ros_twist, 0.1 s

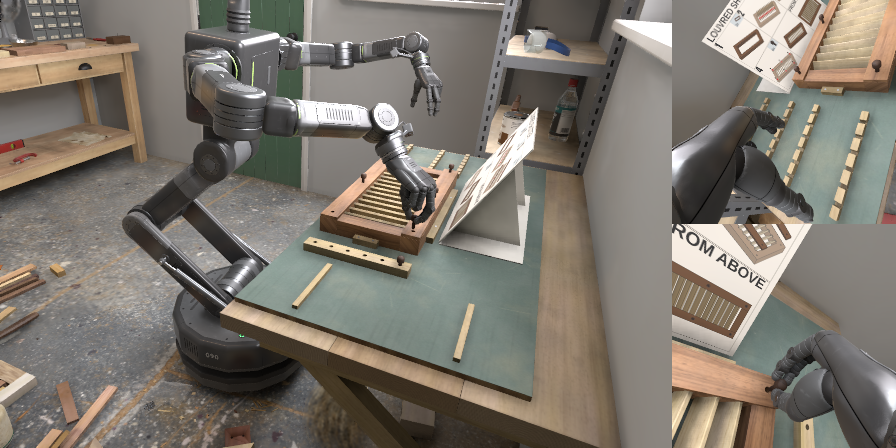R 605 -339 878, 5 -7 -100, 91 -40 7, 8, tips 14 33 124, 24 55 125, 6 57 125, -10 43 56, -22 42 51. L 547 339 964, 0 0 -100, -66 75 0, 96, tips 15 12 123, 24 -106 124, 6 -106 125, -10 -40 66, -22 -39 60. Base. Camera 642 -1271 1333, -20 86 -47, 97 26 5

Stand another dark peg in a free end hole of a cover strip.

right_twist: {linear: {x: 0.002, y: -0.001, z: -0.027}, angular: {x: 0.06, y: -0.03, z: 0.00}}
right_gripper: {position: 0.000}
right_thumb: {thumb_x: 0.000, thumb_y: 0.000, thumb_z: 0.000}
right_index: {index_x: 0.000, index_y: 0.000, index_z: 0.000}
right_middle: {middle_x: 0.000, middle_y: 0.000, middle_z: 0.000}
right_ring: {ring_x: 0.000, ring_y: 0.000, ring_z: 0.000}
right_little: {little_x: 0.000, little_y: 0.000, little_z: 0.000}
left_twist: {linear: {x: 0.000, y: 0.000, z: 0.000}, angular: {x: 0.00, y: 0.00, z: 0.00}}
left_gripper: {position: 0.096}
left_thumb: {thumb_x: 0.000, thumb_y: 0.000, thumb_z: 0.000}
left_index: {index_x: 0.000, index_y: 0.000, index_z: 0.000}
left_middle: {middle_x: 0.000, middle_y: 0.000, middle_z: 0.000}
left_ring: {ring_x: 0.000, ring_y: 0.000, ring_z: 0.000}
left_little: {little_x: 0.000, little_y: 0.000, little_z: 0.000}
cmd_vel: {linear: {x: 0.000, y: 0.000}, angular: {z: 0.00}}
